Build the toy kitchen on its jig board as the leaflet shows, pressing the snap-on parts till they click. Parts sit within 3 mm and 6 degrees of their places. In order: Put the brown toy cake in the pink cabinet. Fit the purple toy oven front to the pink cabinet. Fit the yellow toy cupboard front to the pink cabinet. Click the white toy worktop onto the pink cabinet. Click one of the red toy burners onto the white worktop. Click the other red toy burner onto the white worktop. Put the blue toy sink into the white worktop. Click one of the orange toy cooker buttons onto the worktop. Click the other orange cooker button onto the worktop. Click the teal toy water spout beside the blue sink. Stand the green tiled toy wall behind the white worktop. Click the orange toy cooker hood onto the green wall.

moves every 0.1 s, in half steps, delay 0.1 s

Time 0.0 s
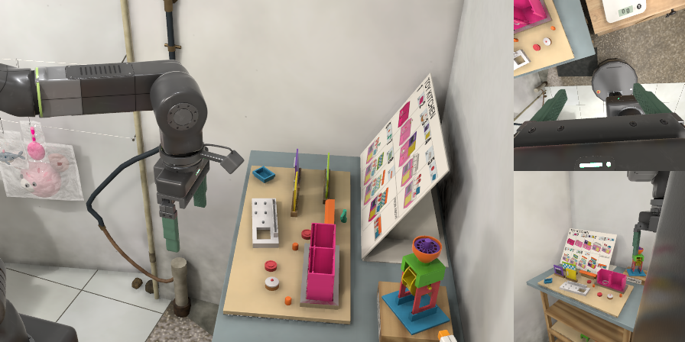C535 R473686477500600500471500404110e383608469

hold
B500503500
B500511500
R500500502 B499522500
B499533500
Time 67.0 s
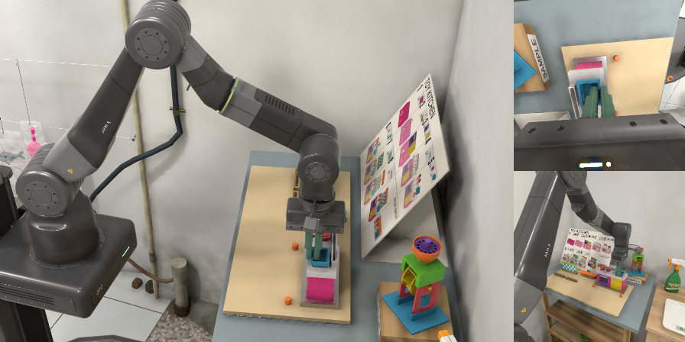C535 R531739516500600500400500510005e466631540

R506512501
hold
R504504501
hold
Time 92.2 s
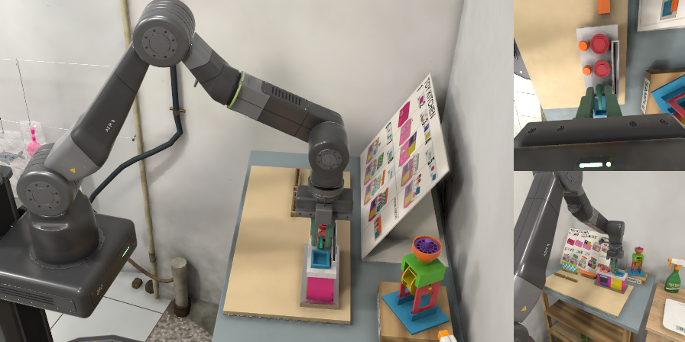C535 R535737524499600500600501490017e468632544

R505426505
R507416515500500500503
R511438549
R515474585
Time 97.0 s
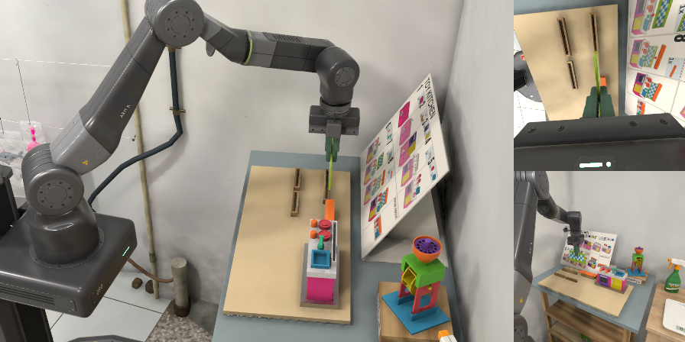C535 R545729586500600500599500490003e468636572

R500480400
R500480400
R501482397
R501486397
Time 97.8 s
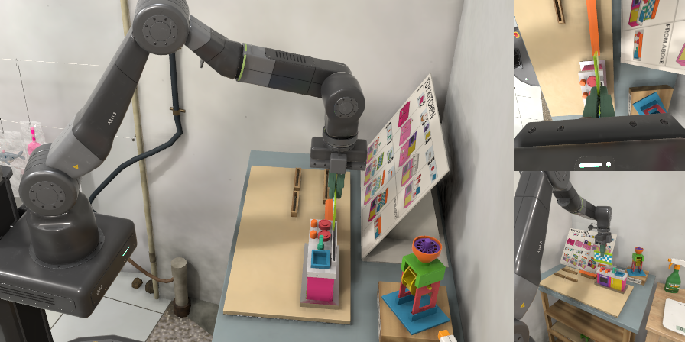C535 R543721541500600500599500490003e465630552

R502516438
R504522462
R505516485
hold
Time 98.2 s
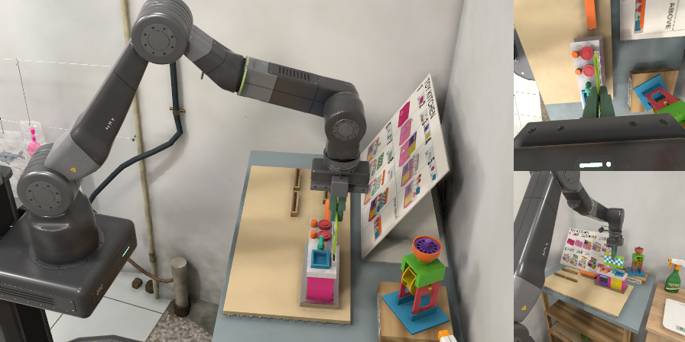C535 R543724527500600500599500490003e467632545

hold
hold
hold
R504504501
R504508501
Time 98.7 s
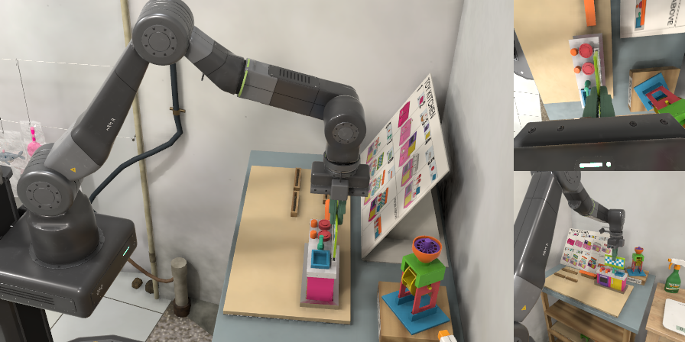C535 R543724526500600500599500490003e467632545

R504512501
R505514503
R505514503
R504514501
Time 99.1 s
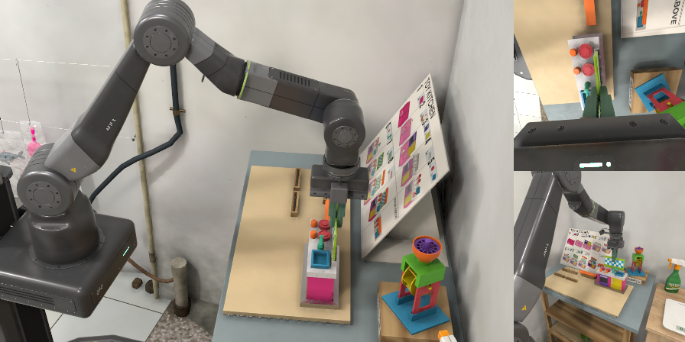C535 R542726527500600500599500490003e468632545

R504514501
R504514501
R504514501
R504510501
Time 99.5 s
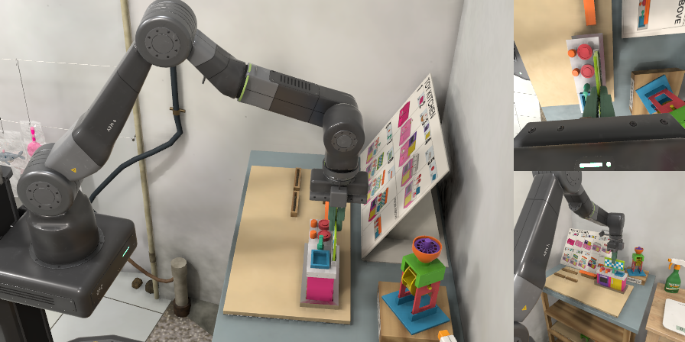C535 R542729527500600500599500490003e468633545

hold
hold
R504504501500500500515
hold
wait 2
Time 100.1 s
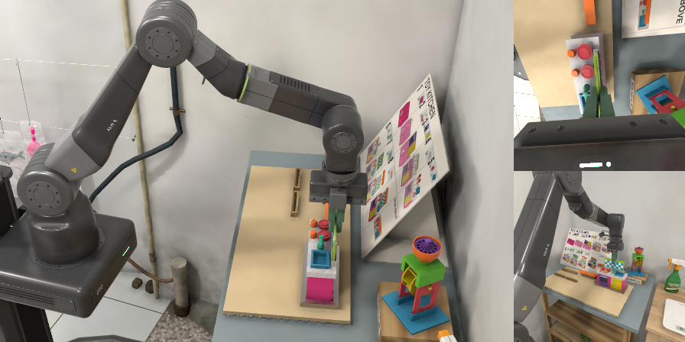C535 R542730527501600500599499490008e469633545

hold
hold
R504482501
R504458501
R505436503
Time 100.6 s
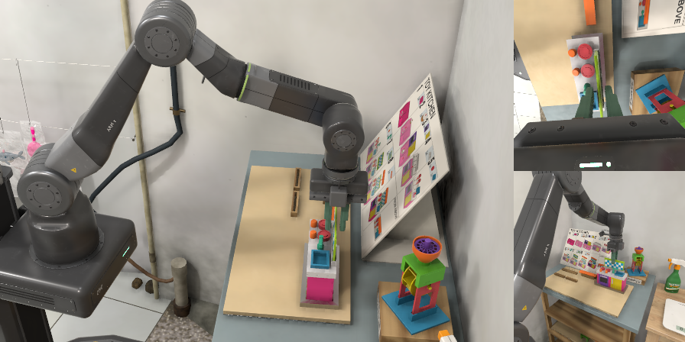C535 R542727526500600500599500490018e468632545

R507426511500500502518
R507448539
R510484570
R511520584
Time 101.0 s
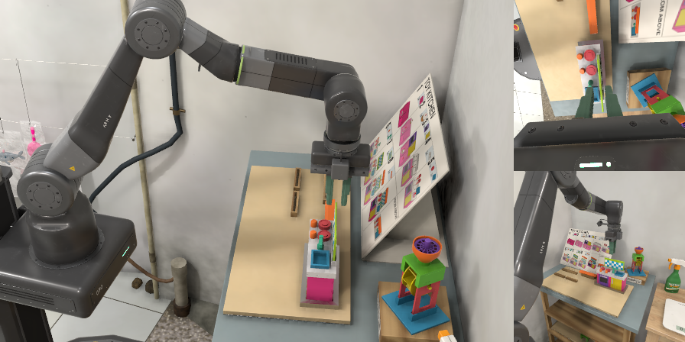C535 R542714532500600500599500490023e464629547

R509544586
R509556584500500500500
R509556584
R509558584
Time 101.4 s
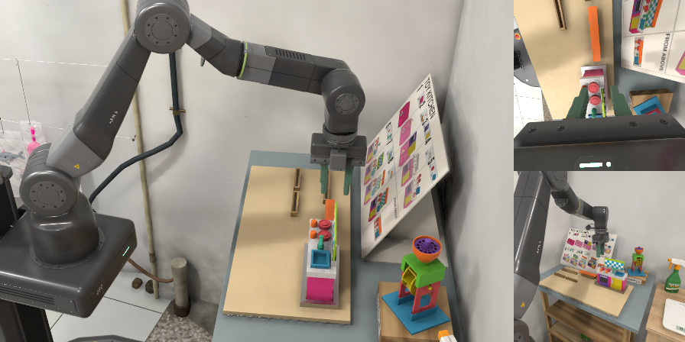C535 R544723550500600500599500490036e466631555

R509560582
R508572572
R507582556
R506582534
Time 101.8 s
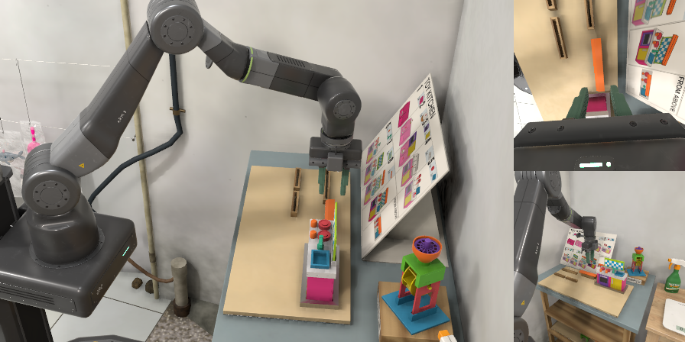C535 R544738567500600500599500490036e470635563

R506576515
R505560505
R504542501
R504520501
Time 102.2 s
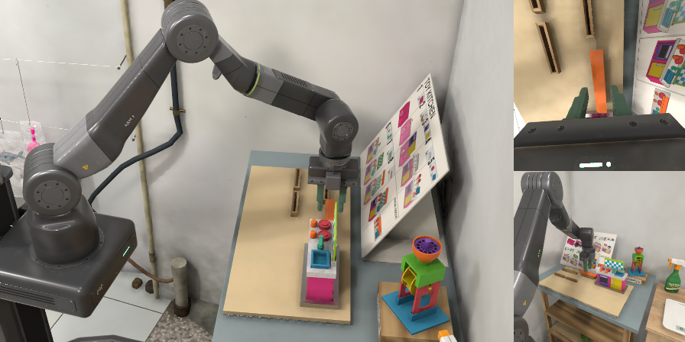C535 R545752570500600500599500490036e476642567

R504508501
hold
hold
R504516501
R504530501
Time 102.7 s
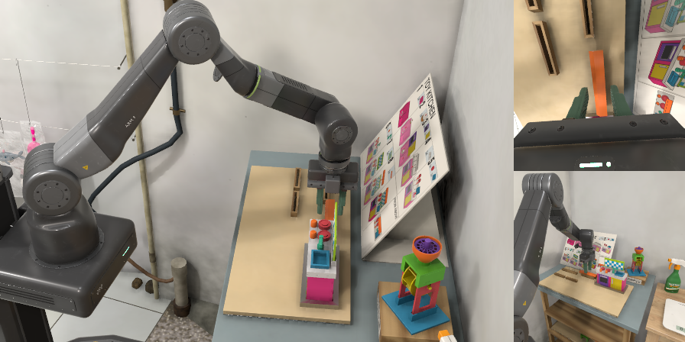C535 R545753570500600500599500490036e477643567

R504534501
R504526501
R502516502
hold
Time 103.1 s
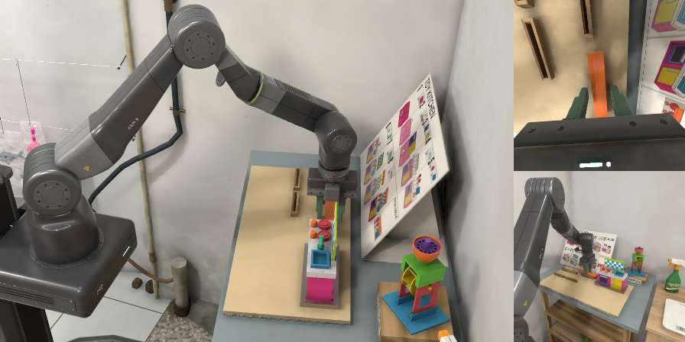C535 R545759570500600500599500490036e479645568

hold
R506502499500500500464
hold
R504504501
hold
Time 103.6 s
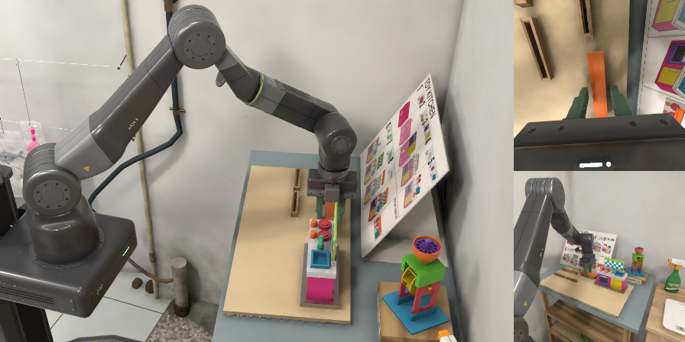C535 R545759570500600500599500490036e479645568

hold
hold
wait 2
R504480501
R504454501
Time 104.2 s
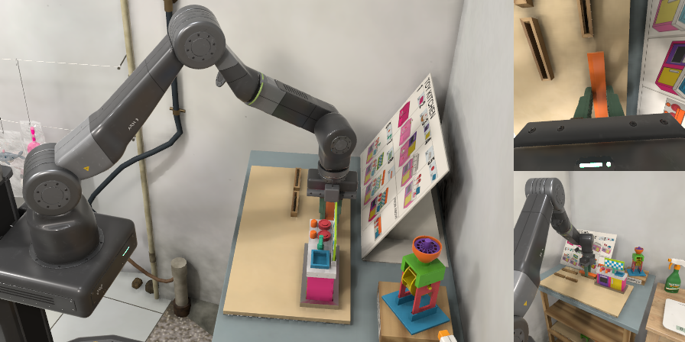C535 R545759570500600500599500490021e479645568

R504426499
R504410501
R504398501
R504396499
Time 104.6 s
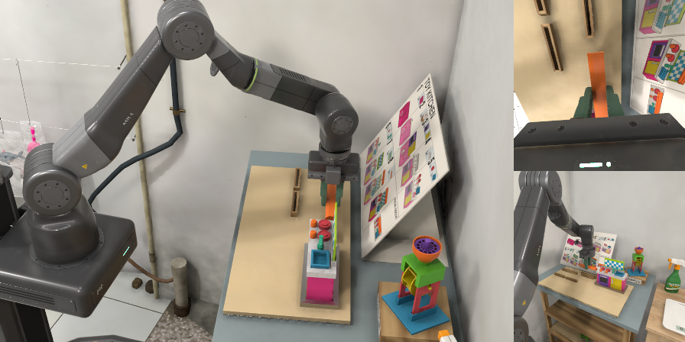C535 R545744570501600500599499490021e473639566

R503398487
R501408469
R500438436
R497470408
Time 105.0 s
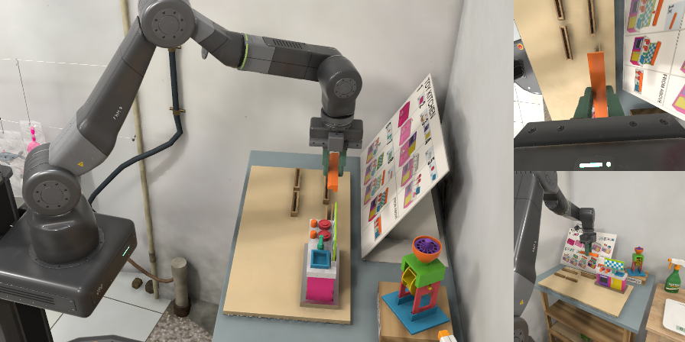C535 R544722567500600500599500490021e465631563

R497492396
R496498394
R497504398
R497508408
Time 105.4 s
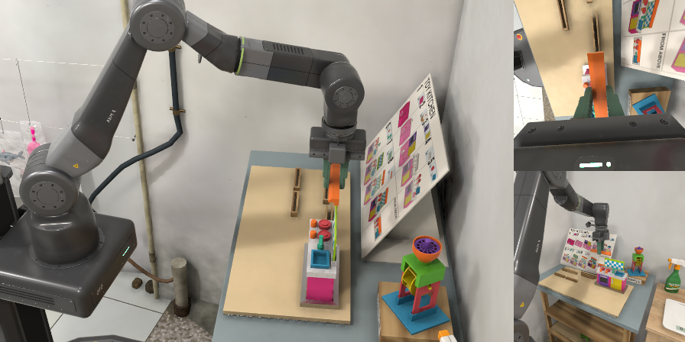C535 R543718545500600501599500490021e464629553

R499516433
R501520459
R504516483
hold
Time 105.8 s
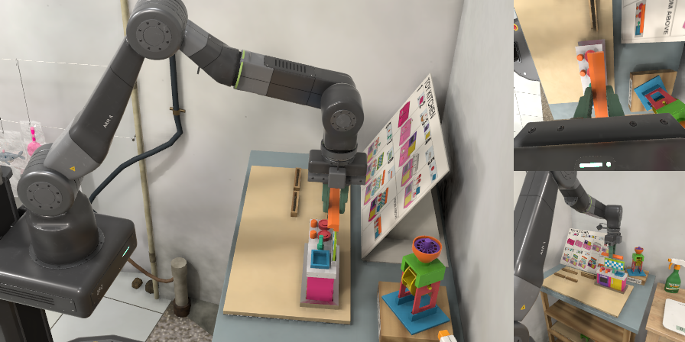C535 R541720529500600500599500490021e465630546

R504502501
hold
hold
R505504497
R505506493
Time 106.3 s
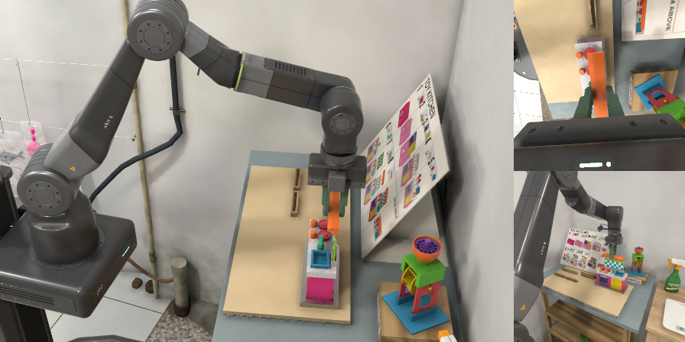C535 R541721529500600500599500490021e465630546

R502508491
R503508495
R506510499
R506512501
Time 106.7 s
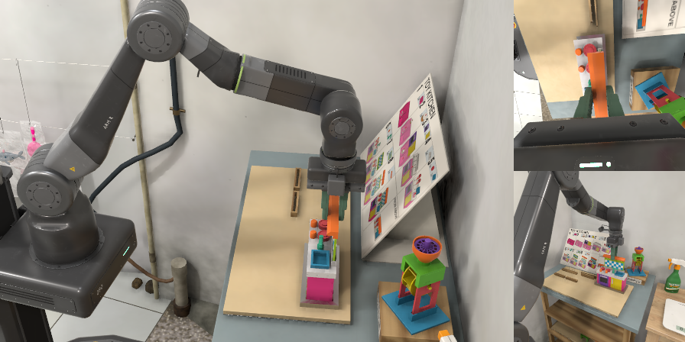C535 R541722527500600500599500490021e465630545

R504512501
R504510501
R504510501
R504512501
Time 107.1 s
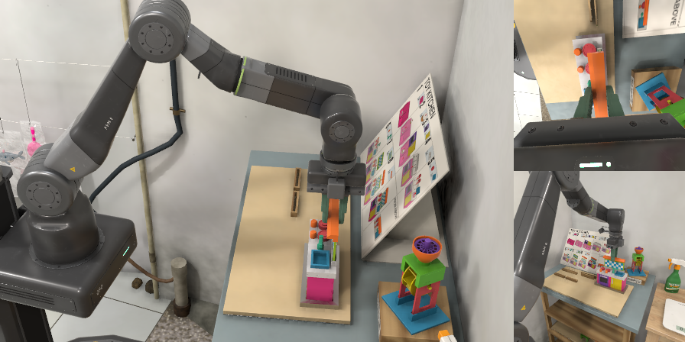C535 R541724527500600500599500490021e466631545

R504512501
R504514501
hold
hold
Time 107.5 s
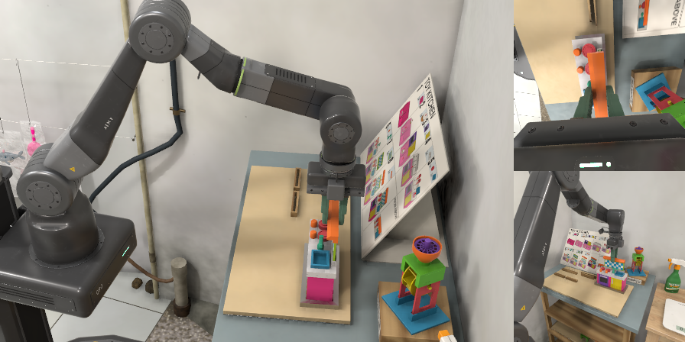C535 R541724527501600500599499490021e466631545

R504508501
R504506501500500502510
R504504501500500502509
hold
hold
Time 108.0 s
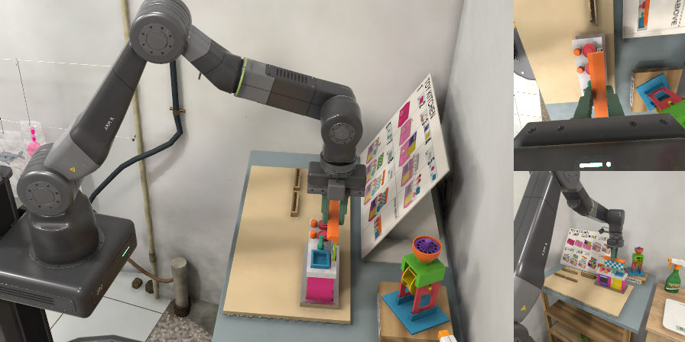C535 R541724527500600500599500490023e466631545

hold
hold
R504498501
R504484501
R502466502
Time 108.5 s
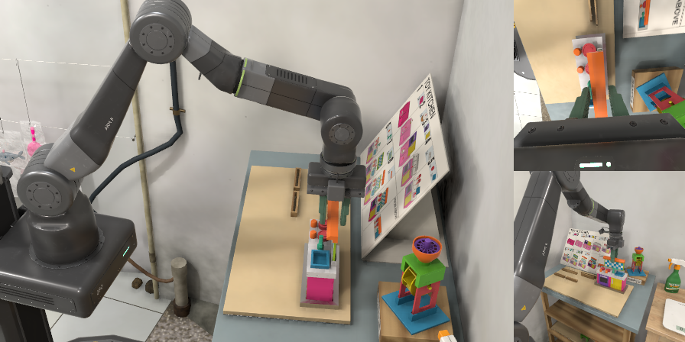C535 R541724527500600500599500490030e466631545

R488450494
R472442486
R447454475
R429472469
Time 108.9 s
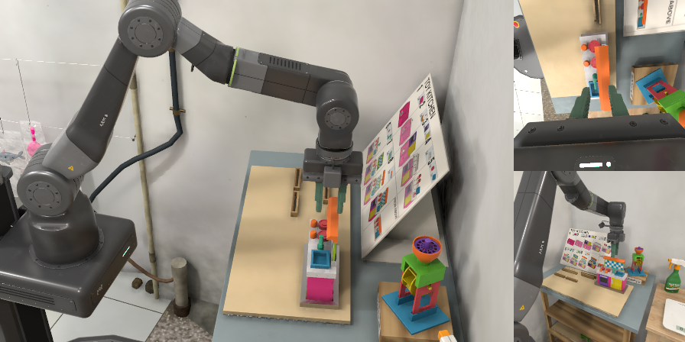C535 R537714525500600500599500490030e460627545

R429482469
R439484475
R457490481
R473494488
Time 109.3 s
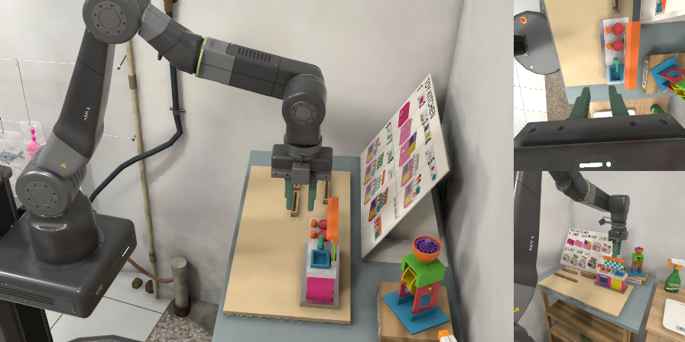C535 R522709518500600501599500490030e447619543

R490498494
R500500498
hold
hold
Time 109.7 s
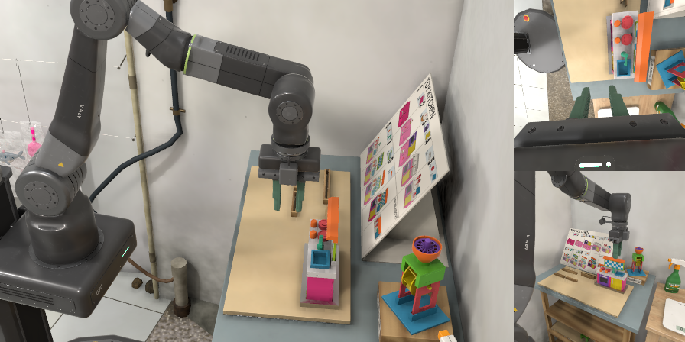C535 R517708517500600500599500490030e444618542

hold
hold
hold
hold
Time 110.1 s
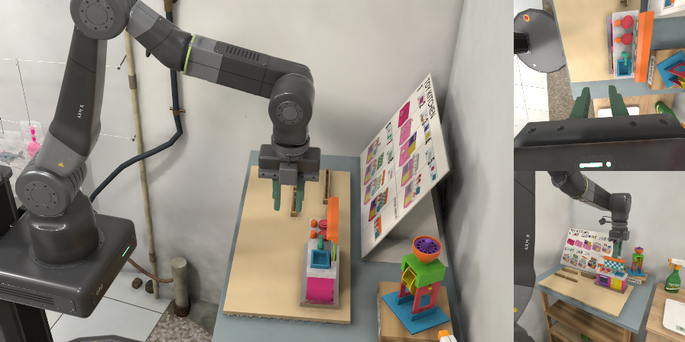C535 R517708517500600500599500490030e444618542

hold
hold
hold
hold
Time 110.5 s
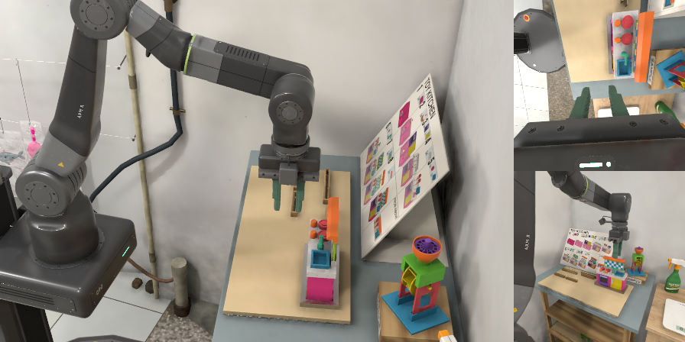C535 R517708517500600500599500490030e444618542

done
